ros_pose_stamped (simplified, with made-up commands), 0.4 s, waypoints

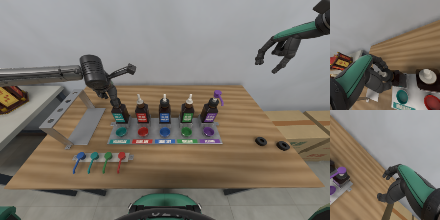R 518 -373 334, 0 0 -100, 98 20 0, 52, tips 15 13 124, 24 80 126, 6 80 126, -10 40 66, -21 39 59. L 494 223 179, 0 0 -100, -87 -50 0, 40, tips 15 -19 124, 23 -74 125, 6 -74 125, -10 -41 66, -21 -39 59. Base. Head 0 41. Camera 128 0 517, 68 0 -74, 0 -100 0
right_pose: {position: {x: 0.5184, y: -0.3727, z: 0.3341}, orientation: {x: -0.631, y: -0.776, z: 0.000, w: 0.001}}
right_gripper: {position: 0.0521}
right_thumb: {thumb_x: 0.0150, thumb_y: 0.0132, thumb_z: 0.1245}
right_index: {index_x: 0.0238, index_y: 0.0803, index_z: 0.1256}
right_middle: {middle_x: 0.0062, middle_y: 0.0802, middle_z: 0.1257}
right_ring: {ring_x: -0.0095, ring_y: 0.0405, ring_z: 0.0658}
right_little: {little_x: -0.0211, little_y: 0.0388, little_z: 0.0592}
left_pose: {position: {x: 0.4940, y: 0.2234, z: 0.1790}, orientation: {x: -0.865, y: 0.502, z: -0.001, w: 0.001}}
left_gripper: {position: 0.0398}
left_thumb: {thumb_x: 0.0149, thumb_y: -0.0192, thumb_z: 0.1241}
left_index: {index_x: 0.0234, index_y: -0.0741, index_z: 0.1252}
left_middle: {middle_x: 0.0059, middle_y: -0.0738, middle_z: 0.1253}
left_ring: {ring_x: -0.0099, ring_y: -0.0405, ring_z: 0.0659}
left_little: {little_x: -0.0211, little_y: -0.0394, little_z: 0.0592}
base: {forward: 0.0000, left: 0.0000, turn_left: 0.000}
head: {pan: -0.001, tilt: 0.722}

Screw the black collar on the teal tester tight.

right_pose: {position: {x: 0.5183, y: -0.3725, z: 0.3339}, orientation: {x: -0.630, y: -0.776, z: 0.000, w: 0.001}}
right_gripper: {position: 0.0520}
right_thumb: {thumb_x: 0.0151, thumb_y: 0.0130, thumb_z: 0.1243}
right_middle: {middle_x: 0.0060, middle_y: 0.0806, middle_z: 0.1258}
right_ring: {ring_x: -0.0096, ring_y: 0.0405, ring_z: 0.0656}
right_little: {little_x: -0.0209, little_y: 0.0388, little_z: 0.0593}
left_pose: {position: {x: 0.4938, y: 0.2236, z: 0.1788}, orientation: {x: -0.855, y: 0.519, z: -0.002, w: 0.001}}
left_gripper: {position: 0.0188}
left_thumb: {thumb_x: 0.0181, thumb_y: -0.0557, thumb_z: 0.1114}
left_index: {index_x: 0.0216, index_y: -0.0569, index_z: 0.1206}
left_middle: {middle_x: 0.0059, middle_y: -0.0572, middle_z: 0.1186}
left_ring: {ring_x: -0.0099, ring_y: -0.0405, ring_z: 0.0629}
left_little: {little_x: -0.0211, little_y: -0.0394, little_z: 0.0572}
